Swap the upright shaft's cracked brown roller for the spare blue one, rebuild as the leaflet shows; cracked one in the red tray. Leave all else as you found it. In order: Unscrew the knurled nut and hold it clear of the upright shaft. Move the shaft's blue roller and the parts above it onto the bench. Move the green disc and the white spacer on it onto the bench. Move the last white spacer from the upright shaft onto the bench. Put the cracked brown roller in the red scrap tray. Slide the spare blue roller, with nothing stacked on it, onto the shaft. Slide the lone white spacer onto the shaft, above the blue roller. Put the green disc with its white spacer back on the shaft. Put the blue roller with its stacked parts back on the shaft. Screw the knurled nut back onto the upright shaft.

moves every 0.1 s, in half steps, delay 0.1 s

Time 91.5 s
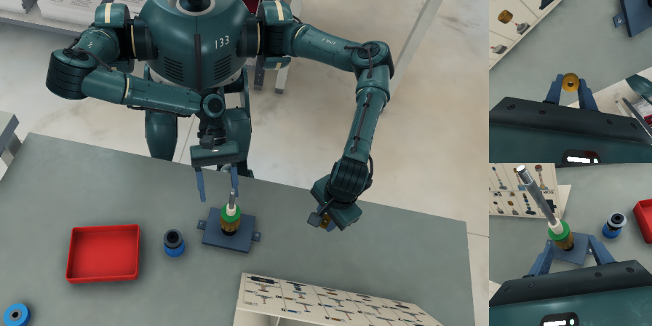C557 R503736369515564425402499480067e427670402 L564736357500600500445500583029e585678428

R517500458
R505500472
hold
hold
hold
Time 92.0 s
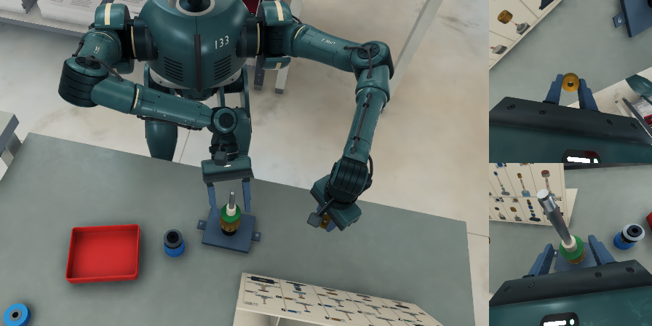C557 R509737360515564425402500480067e430673401 L564736357500600500445500583029e585678428

hold
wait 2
R500498498500500500487
hold
R500498498
hold
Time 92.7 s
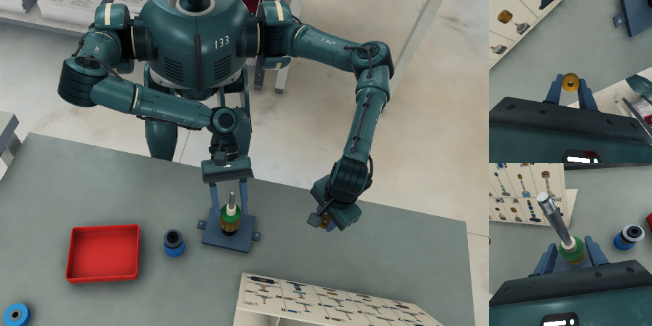C557 R509736360516564425402500479054e430673401 L564736357500600500445500583029e585678428

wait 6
R500502500
hold
hold
hold
R500500500500500500484
hold
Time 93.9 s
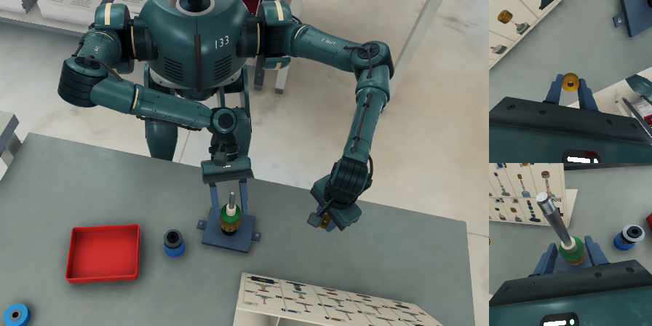C557 R509736360516564425402500480054e430673401 L564736357500600500445500583029e585678428

hold
hold
R500492500
R500480500500500500494
R500460500
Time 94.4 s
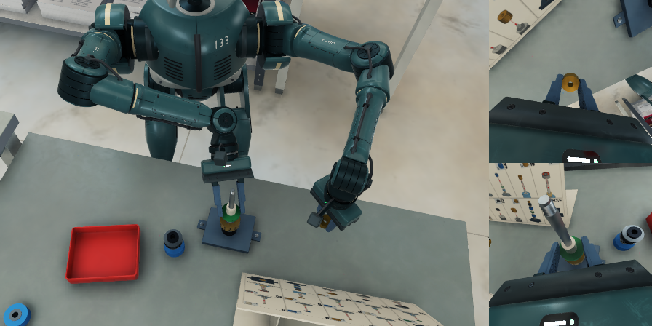C557 R509735360516564425402500480042e430673401 L564736357500600500445500583029e585678428

R500438500
R498424500e488464520
R498416500e487462524
R500416502e489466522
R498416502e490472520
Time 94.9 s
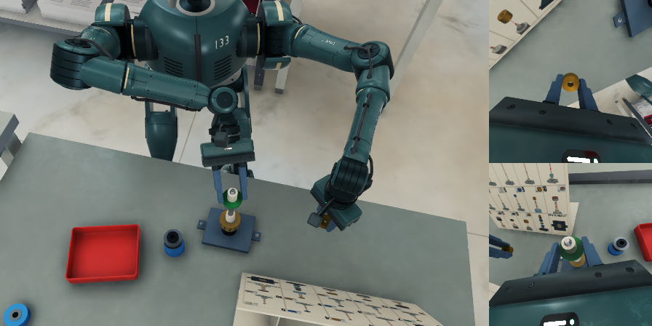C557 R509716360515564425402500480042e427665405 L564736357500600500445500583029e585678428

R492428504e484476518
R480448510e474480515
R462476517
R445504523
R441536523
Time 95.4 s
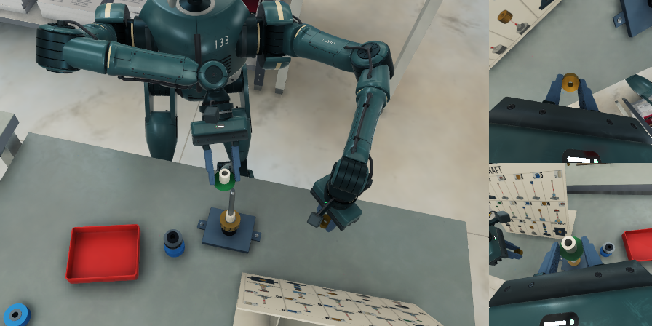C557 R503703362516564425402500479042e421659409 L564736357500600500445500583029e585678428

R450568521
R458590519
R460598517e476528485
R460600515e478530485
R458600517e480538482
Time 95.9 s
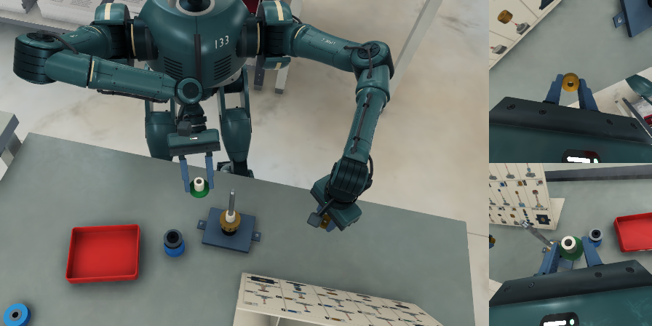C557 R489724368516564425402500479042e409665407 L564736357500600500445500583029e585678428

R458600517e483546478
R458598517e485550478
R460594517e488552480
R466590515e492552480
R476574509e496548482
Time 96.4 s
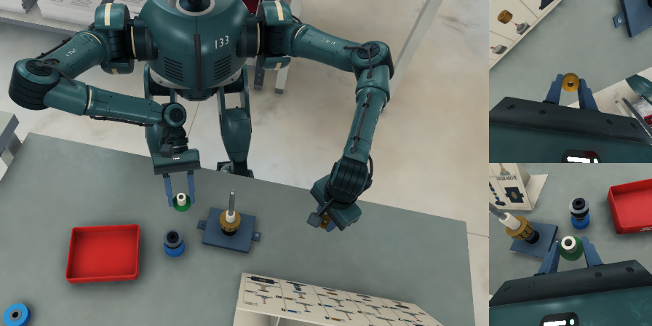C557 R478751373516565425402500479042e405677401 L564736357500600500445500583029e585678428

R488550504e504532488
R498528502
hold
hold
R500500500498500500500
